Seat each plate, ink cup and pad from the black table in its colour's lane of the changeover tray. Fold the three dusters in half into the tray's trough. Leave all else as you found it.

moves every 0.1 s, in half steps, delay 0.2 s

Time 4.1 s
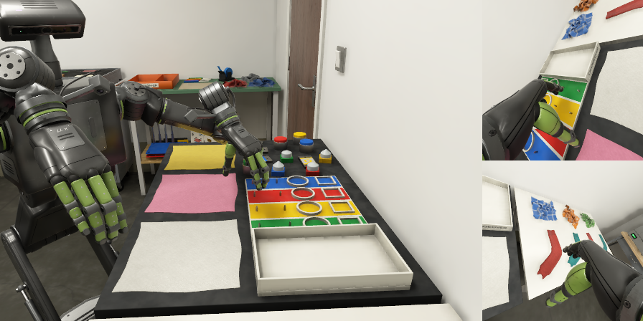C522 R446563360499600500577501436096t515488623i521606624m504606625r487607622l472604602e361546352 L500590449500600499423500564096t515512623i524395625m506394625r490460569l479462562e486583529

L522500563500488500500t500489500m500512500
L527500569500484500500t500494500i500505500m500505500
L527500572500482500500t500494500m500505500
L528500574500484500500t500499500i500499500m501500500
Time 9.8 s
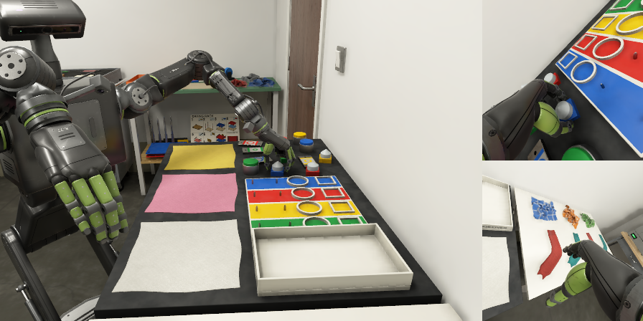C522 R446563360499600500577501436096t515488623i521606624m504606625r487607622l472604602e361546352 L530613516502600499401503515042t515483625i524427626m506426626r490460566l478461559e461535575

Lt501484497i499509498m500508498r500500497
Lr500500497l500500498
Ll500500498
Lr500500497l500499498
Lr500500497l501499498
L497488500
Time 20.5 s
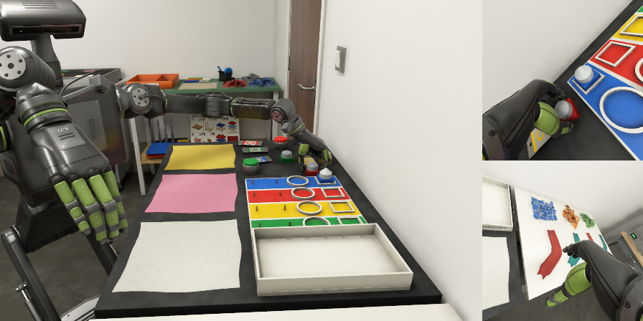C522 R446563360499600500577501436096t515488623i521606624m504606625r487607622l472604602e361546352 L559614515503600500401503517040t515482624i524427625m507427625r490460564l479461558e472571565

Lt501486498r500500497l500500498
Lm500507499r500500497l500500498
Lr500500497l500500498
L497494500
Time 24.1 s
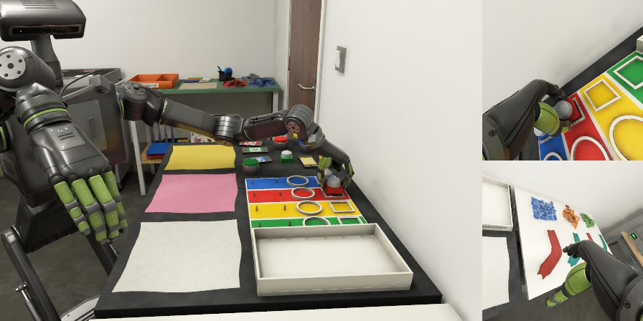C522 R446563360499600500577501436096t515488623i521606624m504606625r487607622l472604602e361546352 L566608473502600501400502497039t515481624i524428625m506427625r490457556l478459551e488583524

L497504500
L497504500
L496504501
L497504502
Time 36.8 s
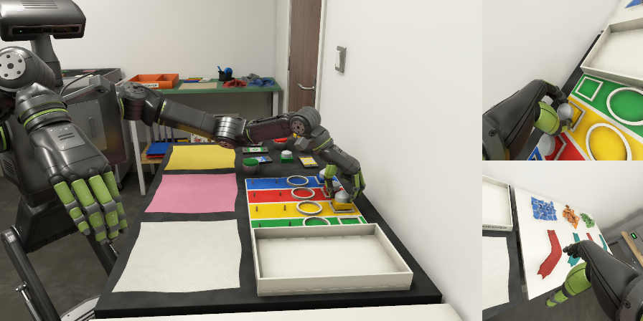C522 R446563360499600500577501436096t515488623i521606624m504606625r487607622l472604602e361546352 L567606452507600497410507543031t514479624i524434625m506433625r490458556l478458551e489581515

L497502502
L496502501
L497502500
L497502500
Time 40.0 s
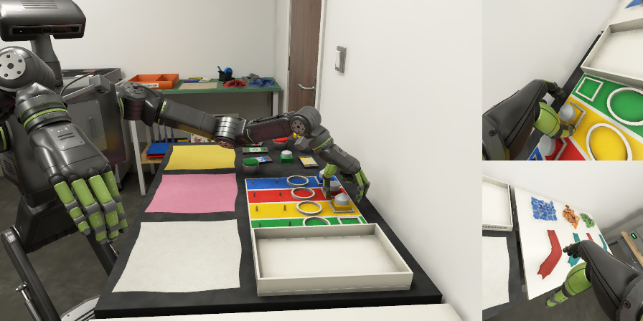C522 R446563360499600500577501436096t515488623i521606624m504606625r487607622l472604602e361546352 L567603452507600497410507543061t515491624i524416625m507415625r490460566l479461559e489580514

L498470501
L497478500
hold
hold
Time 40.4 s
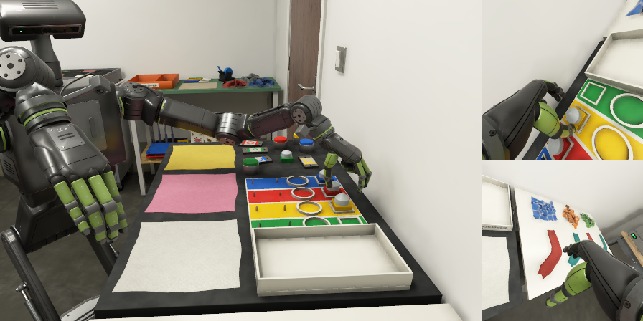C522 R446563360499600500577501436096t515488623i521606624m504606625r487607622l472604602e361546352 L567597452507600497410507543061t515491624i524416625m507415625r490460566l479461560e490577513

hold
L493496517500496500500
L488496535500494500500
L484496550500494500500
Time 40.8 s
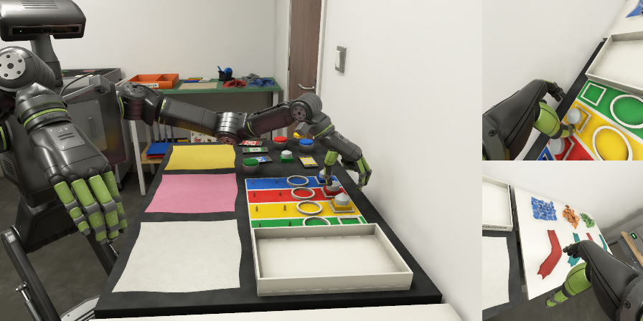C522 R446563360499600500577501436096t515488623i521606624m504606625r487607622l472604602e361546352 L567596452507600497410507543061t515491624i524416625m507415625r490460566l479461560e490578515

L483498559500492500500
L482498564500490500500
L482498567501490502500
L481496570501492502500
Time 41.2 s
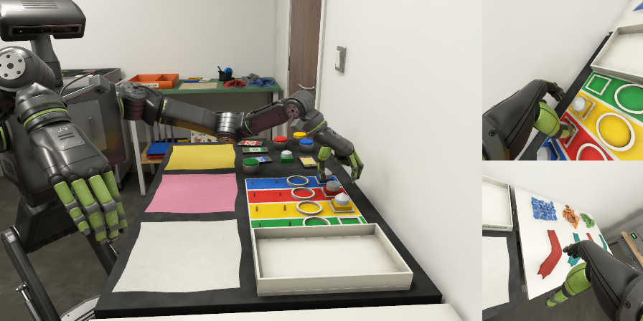C522 R446563360499600500577501436096t515488623i521606624m504606625r487607622l472604602e361546352 L563596463507600498408507538061t515491624i524416625m507415625r490460566l479461560e488580526

L480498568500492503500
L480498568498490501500
L480496568500490500500
L480496568501490502500
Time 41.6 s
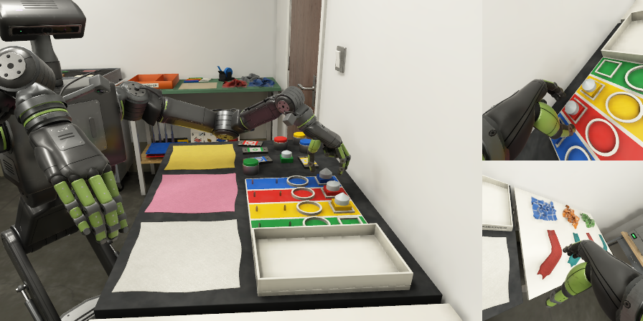C522 R446563360499600500577501436096t515488623i521606624m504606625r487607622l472604602e361546352 L559596478506600498405507531061t515491624i524416625m507415625r490460566l479461560e484581540

L480498568501490502500e478480562
L481498570501490502500e476472563
L480496568501490502500
L480496568500490500500
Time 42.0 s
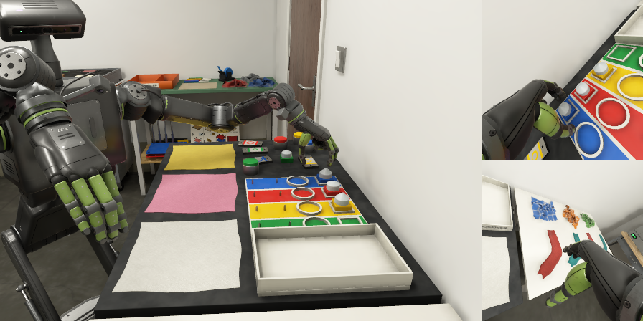C522 R446563360499600500577501436096t515488623i521606624m504606625r487607622l472604602e361546352 L556596491506600499403506525061t515491624i524416625m507415625r490460566l479461560e480578550

L482498567500492500500
L483496556500494500500
L486496546501494502500e473404549
L487496536e474354533
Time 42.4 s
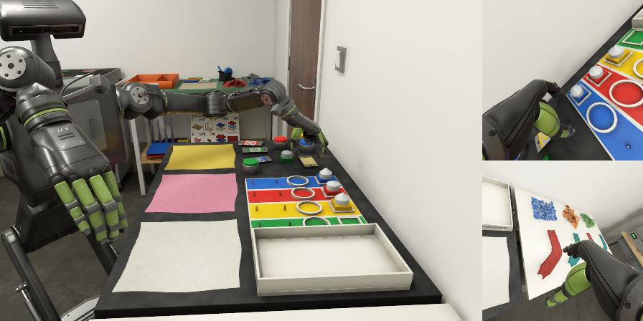C522 R446563361499600500577501436096t515488623i521606624m504606625r487607622l472604602e361546352 L552596506506600499402506518061t515491624i524416625m507415625r490460566l479461560e473569565

L485496540500494500500e470340516
L483494552498492501500e466376507
L483494569498490501500
L481496573500490500500
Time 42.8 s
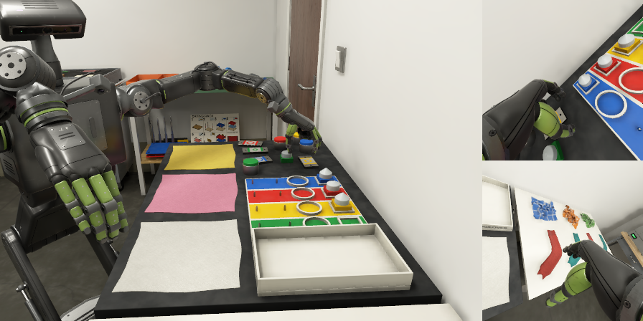C522 R446562361499600500577501436096t515488623i521606624m504606625r487607622l472604602e361546352 L549597515505600500401505514061t515491624i524416625m507415625r490460566l479461560e467541572

L479498571500490500500
L478496569501490502500
L479500564501490502500
L483506559500490500500
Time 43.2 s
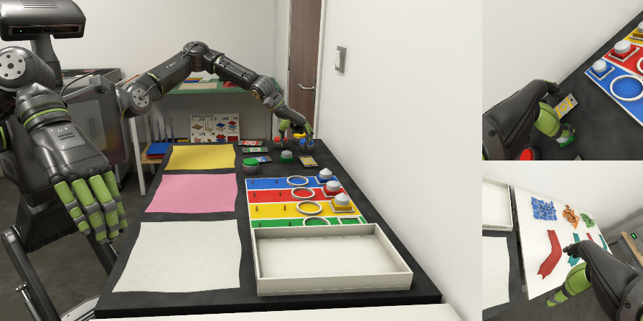C522 R446563361499600500577501436096t515488623i521606624m504606625r487607622l472604602e361546352 L544596532505600499400505506061t515491624i524416625m507415625r490460566l479461560e456524575

L486518546500492500500
L489538530
L493552515
L497554502
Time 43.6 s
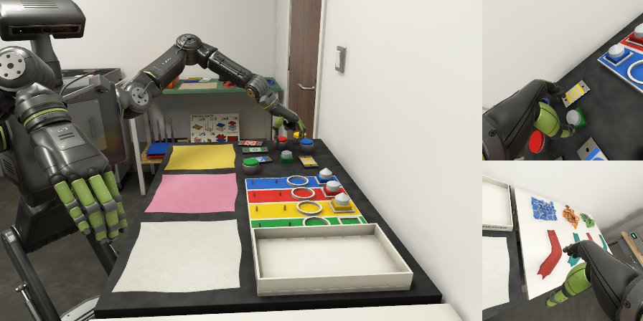C522 R445563360499600500577501436096t515488623i521606624m504606625r487607622l472604602e361546352 L541600544505600500400505499061t515491624i524416625m507415625r490460566l479461560e452522576

L497548500
L497536500
L497522500
L497508500
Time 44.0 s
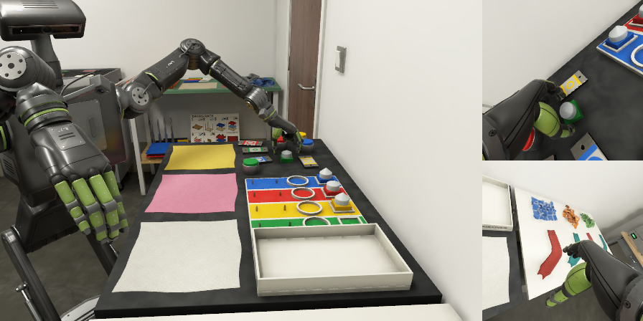C522 R446563361499600500577501436096t515488623i521606624m504606625r487607622l472604602e361546352 L540611545504600500400504499061t515491624i524416625m507415625r490460566l479461560e455527576

hold
hold
Lt500496500i500505500m500505500
Lt500495500
Li500505500m500505500
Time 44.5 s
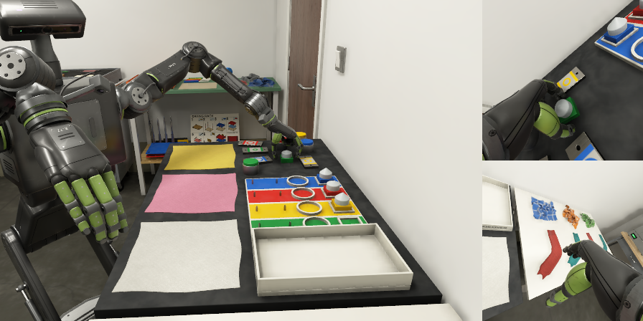C522 R446563360499600500577501436096t515488623i521606624m504606625r487607622l472604602e361546352 L540614545504600500400504499061t515491624i524416625m507415625r490460566l479461560e456528576

Lt500496500i500505500m500505500
Lt500496500i500505500m500505500
Lt500496500i500505500m500505500
Lt500496500i500505500m500505500
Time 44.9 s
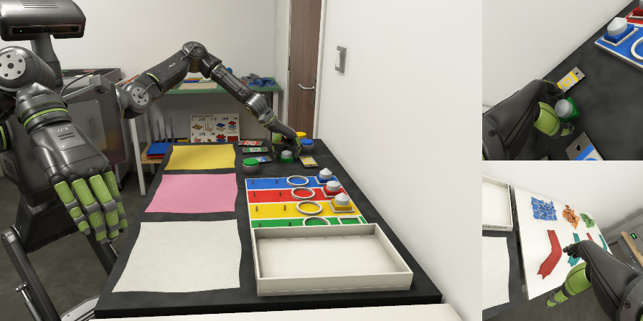C522 R446563360499600500577501436096t515488623i521606624m504606625r487607622l472604602e361546352 L540614545504600500400504499049t515486624i524422625m506422625r490460566l479461560e456528576

Lt500496500i500505500m500505500
Lt500499500i499500500m500501500
Lt500494499i499501500m500502499r500500499l500500499
Lt501488498i499504499m500504498r500500497l500500497
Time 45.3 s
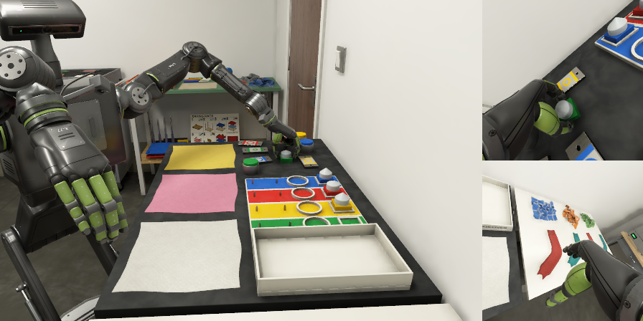C522 R446563360499600500577501436096t515488623i521606624m504606625r487607622l472604602e361546352 L541613545504600500400504499042t515483625i524427625m507427626r490460566l479461560e456528576

Lt501485497i500506499m500506498
Li500507499r500500497
Lt501486498i500508499m499508499r500500497l501499498
Lr500500497l501499498
Lm499508498r500500497l501499498
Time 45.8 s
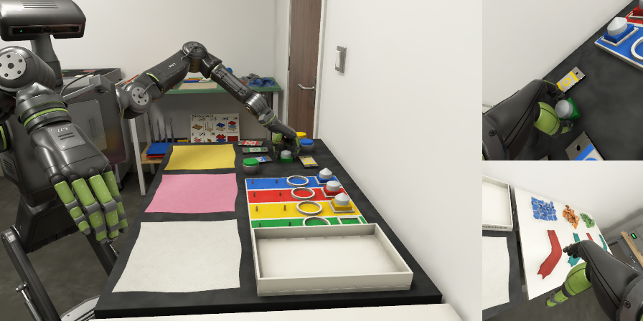C522 R446563361499600500577501436096t515488623i521606624m504606625r487607622l472604602e361546352 L540614545504600500400504499039t515480624i524427625m507426625r490460563l479461557e456528576

Lr500500497l500500498
hold
Lr500499497l500500498
Le496514508
Le494522512
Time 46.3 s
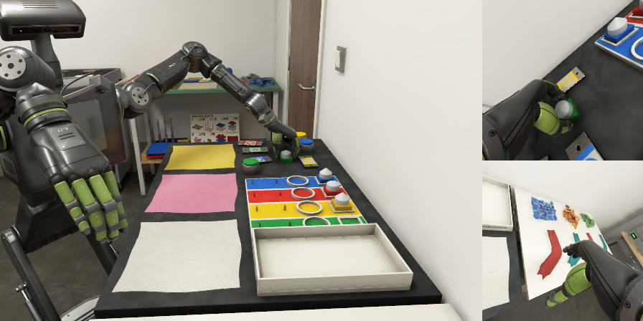C522 R446563361499600500577501436096t515488623i521606624m504606625r487607622l472604602e361546352 L540613545504600500400504499039t515481624i524428625m506428625r491460559l479460553e456528576

L499494498t500485497r499499499l500499499
L497480500e492500506
L497464500e489492505
L497448500r500498499l500499499
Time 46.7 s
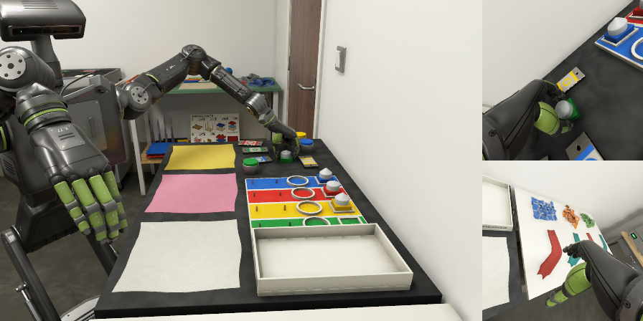C522 R446562361499600500577501436096t515488623i521606624m504606625r487607622l472604602e361546352 L541613545504600500400504499039t515481624i524428625m506428625r490459557l479459552e454530578

L499440498
L500438493
L500446483
L504462468
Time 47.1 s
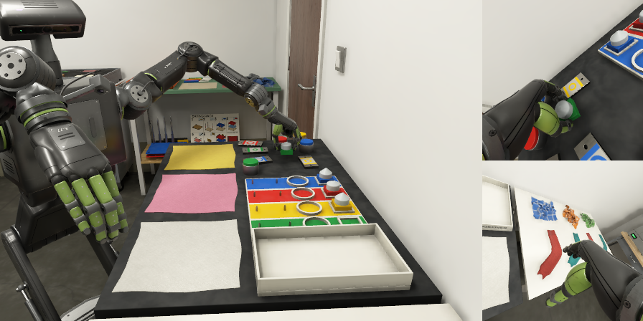C522 R446563360499600500577501436096t515488623i521606624m504606625r487607622l472604602e361546352 L541602544505600500400505499039t515481624i524428625m506428625r490457556l478458551e451526579

L510480451
L511492440
L514496436
L512496435
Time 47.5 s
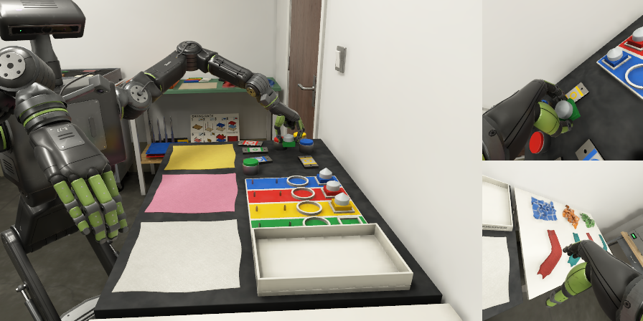C522 R445563361499600500577501436096t515488623i521606624m504606625r487607622l472604602e361546352 L542596538504600500400504499039t515481624i524428625m506428625r490457556l478458551e453528578

L511496433
L513498432
L512498435
L511498436500498500500
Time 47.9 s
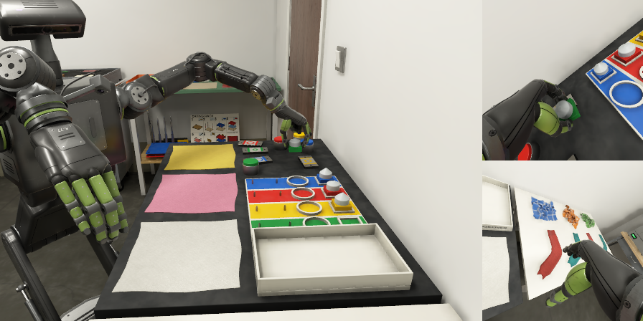C522 R446563360499600500577501436096t515488623i521606624m504606625r487607622l472604602e361546352 L546595522504600500400504499039t515481624i524428625m506428625r490457556l478458551e465544574

L512496435
L511498433
L511496433
L510496431
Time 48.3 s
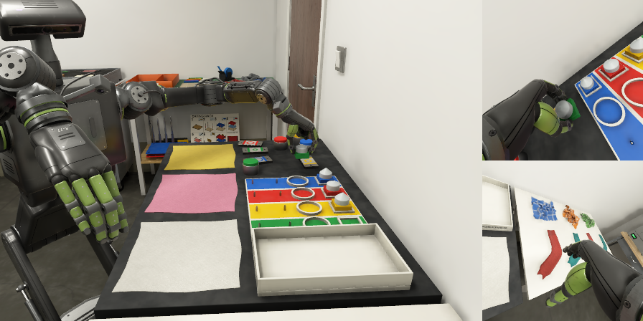C522 R446563361499600500577501436096t515488623i521606624m504606625r487607622l472604602e361546352 L550596508504600500400504498039t515481624i524428625m506427625r490457556l478458551e475568563

L510496431
L511498433
L512498435500498497500
L511496433
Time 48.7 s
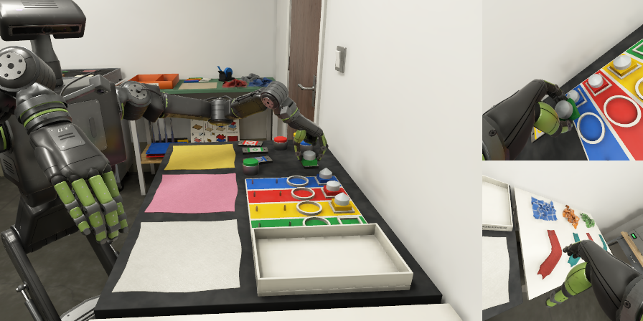C522 R446563360499600500577501436096t515488623i521606624m504606625r487607622l472604602e361546352 L553596493504600500400504498039t515481624i524428625m506427625r490457556l478458551e482576548

L510496434
L511496433
L512498435
L511498436
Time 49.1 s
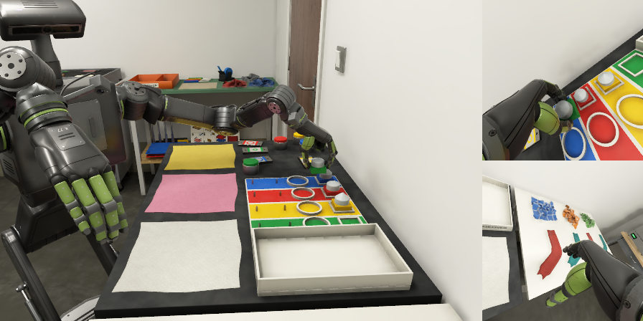C522 R446563360499600500577501436096t515488623i521606624m504606625r487607622l472604602e361546352 L557596479504600500400504497039t515481624i524428625m506427625r490457556l478458551e487579533

L510496434
L511496433
L512496435
L512498435
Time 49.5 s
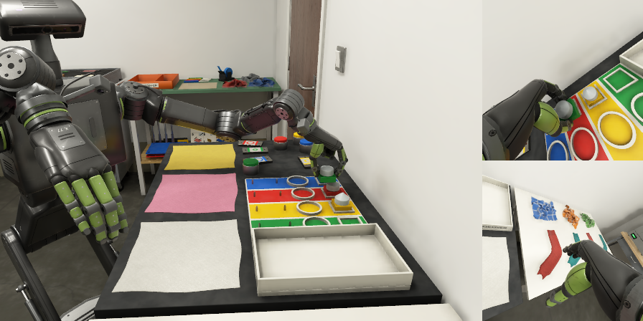C522 R446563360499600500577501436096t515488623i521606624m504606625r487607622l472604602e361546352 L560596465504600500400504497039t515481624i524428625m506427625r490457556l478458551e490578518

L511496436
L511496436499498498500
L511496436
L511498433
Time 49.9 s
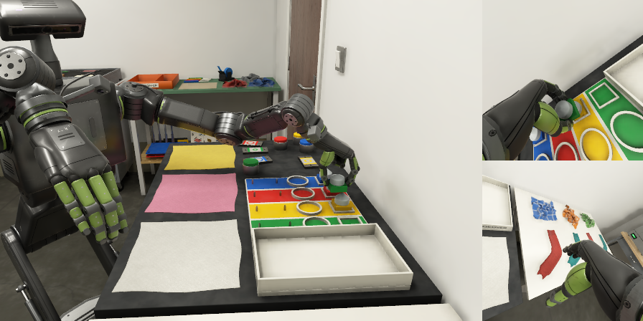C522 R446563360499600500577501436096t515488623i521606624m504606625r487607622l472604602e361546352 L564596450504600500400504497039t515481624i524428625m506427625r490457556l478458551e490575504

L512500437
L507510448
L505522462
L503534480
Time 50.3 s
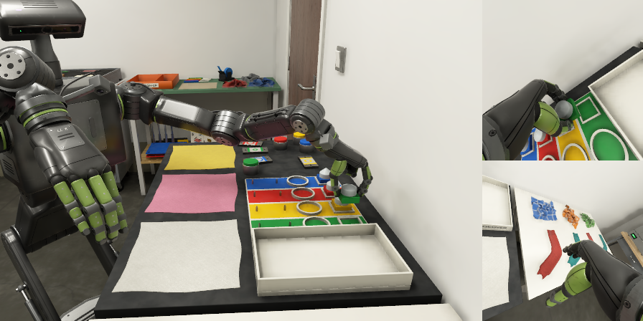C522 R446563360499600500577501436096t515488623i521606624m504606625r487607622l472604602e361546352 L567596438504600500400504496039t515481624i524428625m506427625r490457556l478458551e489570492

L501540494
L498538501
L497526502
L497514502
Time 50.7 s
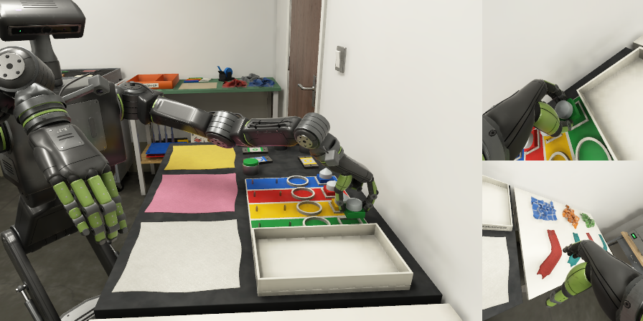C522 R445563360499600500577501436096t515488623i521606624m504606625r487607622l472604602e361546352 L568604432505600500400505496039t515481624i524428625m506427625r490457556l478458551e487571485

hold
hold
hold
L497498502
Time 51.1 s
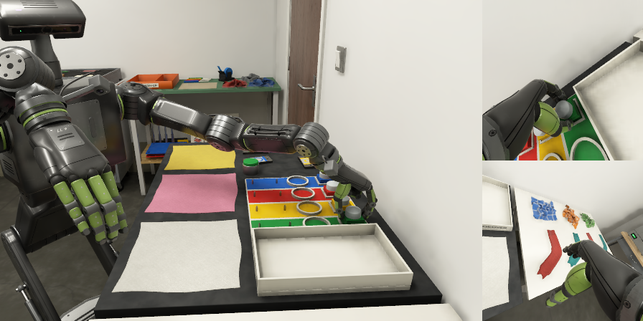C522 R445563360499600500577501436096t515488623i521606624m504606625r487607622l472604602e361546352 L568607432505600500400505496039t515481624i524428625m506427625r490457556l478458551e487572486

L497500502t502485497i499507498m500506498
L498502504
L498502504
L497504502
L497504502
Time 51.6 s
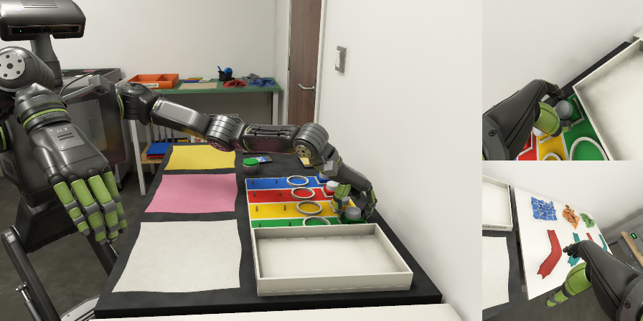C522 R445563360499600500577501436096t515488623i521606624m504606625r487607622l472604602e361546352 L568608432505600500400505496039t515481624i524428625m506427625r490457556l478458551e487572486

L497504502
L497502502
L498504501
L498506501
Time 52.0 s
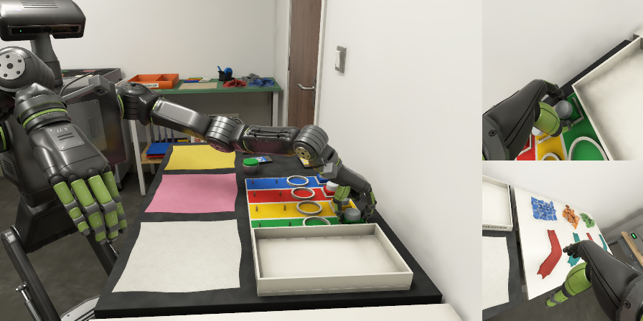C522 R445563360499600500577501436096t515488623i521606624m504606625r487607622l472604602e361546352 L568609432505600500400505496038t515481624i524427625m506427625r490457556l478458551e486573486

L498496501
hold
hold
hold
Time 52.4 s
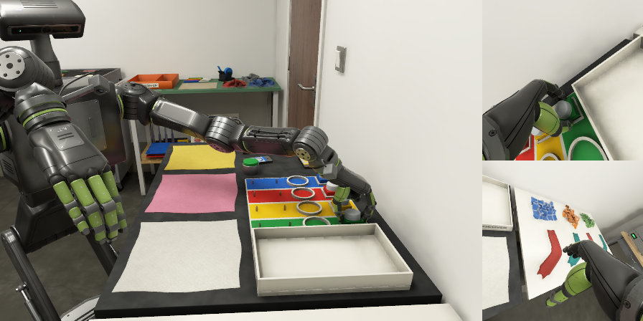C522 R445563360499600500577501436096t515488623i521606624m504606625r487607622l472604602e361546352 L568609432505600500400505496038t515481624i524427625m506427625r490457556l478458551e486573486

L497498502
hold
hold
L497498502502498499500
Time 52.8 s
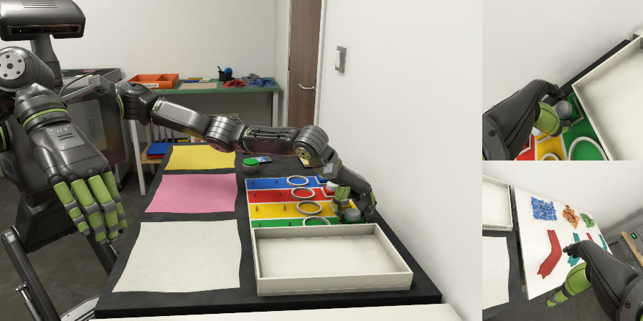C522 R445563360499600500577501436096t515488623i521606624m504606625r487607622l472604602e361546352 L568609433505600500400505496038t515480624i524427625m506427625r490457556l478458551e486573486

L495498503
L495498503500498500500
L497500502t500486497i499508499m500507498
L497502502
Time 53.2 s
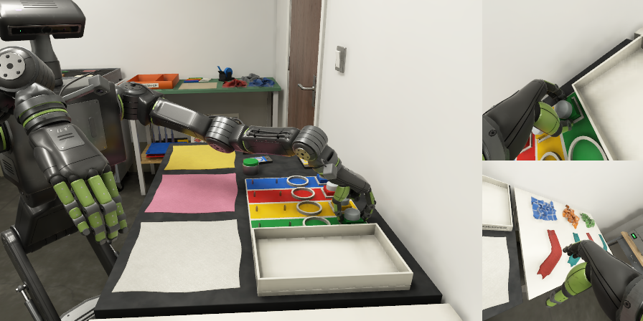C522 R445563360499600500577501436096t515488623i521606624m504606625r487607622l472604602e361546352 L568609433505600501400505495038t516480624i524427625m506427625r490457556l478458551e486573486

L498502501
L498504501
L498502501
L497504502
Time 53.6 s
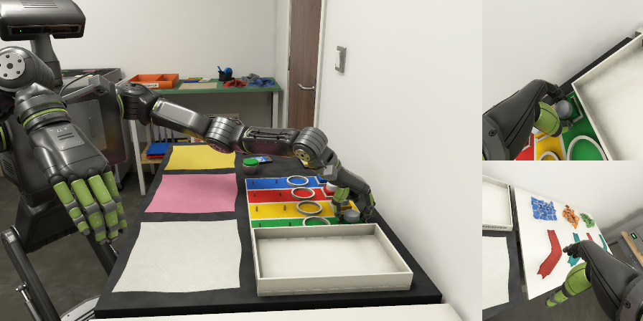C522 R445563360499600500577501436096t515488623i521606624m504606625r487607622l472604602e361546352 L568610433505600500400505495039t515481624i523427625m506427625r490457556l478458551e486574486

L498498501
hold
L498498501
hold
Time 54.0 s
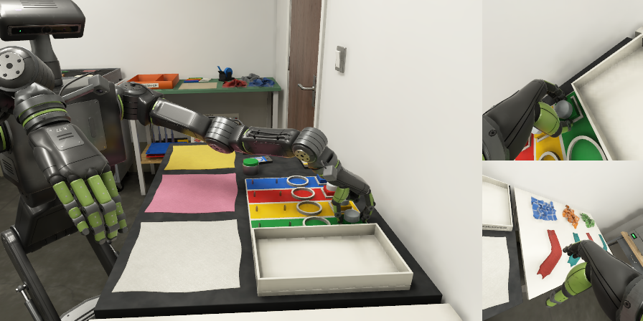C522 R445563360499600500577501436096t515488623i521606624m504606625r487607622l472604602e361546352 L568610433505600500400505495038t515481624i523427625m506427625r490457556l478458551e486574486

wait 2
Lt501487498i499507499
Lt500494499i500503499m500503499
L497498502t500501500i500499500m500499500
Lt500502500i500498500m500498500
Lt500504500i500496500m500496500
Lt500511500i500489500m500489500r500501502l500501502
Li500489500m500489500r500501504l500501503
Lt500506500i500493500m500492500r500503505l501502506
